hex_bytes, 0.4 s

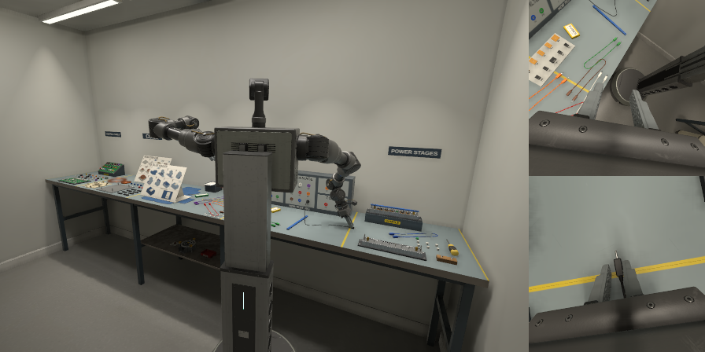R 558 639 1501, 42 88 -21, -44 0 -90, 20. L -326 248 1626, 63 75 -20, -15 -13 -98, 44. Base. Camera 659, 0 21 98, 100 -1 0

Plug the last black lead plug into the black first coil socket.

800800800800800800FFF8008008008008008009AB800800800
